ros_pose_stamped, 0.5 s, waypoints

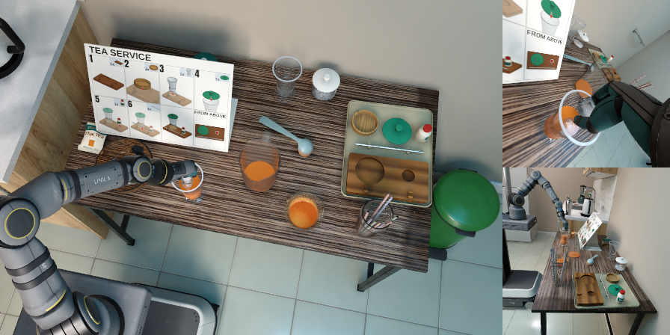R 486 -118 145, 3 2 -100, 50 -87 0, 5, tips 14 26 103, 14 49 104, 5 39 51. Base. Camera 79 -393 1363, 36 8 -93, 20 -98 -1
pose: {position: {x: 0.4856, y: -0.1182, z: 0.1446}, orientation: {x: -0.966, y: -0.258, z: -0.016, w: 0.005}}
gripper: {position: 0.0050}
thumb: {thumb_x: 0.0140, thumb_y: 0.0264, thumb_z: 0.1033}
index: {index_x: 0.0135, index_y: 0.0493, index_z: 0.1039}
middle: {middle_x: 0.0052, middle_y: 0.0387, middle_z: 0.0505}
base: {forward: 0.0000, left: 0.0000, turn_left: 0.000}

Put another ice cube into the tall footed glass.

pose: {position: {x: 0.4856, y: -0.1185, z: 0.1395}, orientation: {x: -0.966, y: -0.258, z: -0.017, w: 0.005}}
gripper: {position: 0.0113}
thumb: {thumb_x: 0.0141, thumb_y: 0.0205, thumb_z: 0.1037}
index: {index_x: 0.0135, index_y: 0.0560, index_z: 0.1043}
middle: {middle_x: 0.0052, middle_y: 0.0384, middle_z: 0.0520}
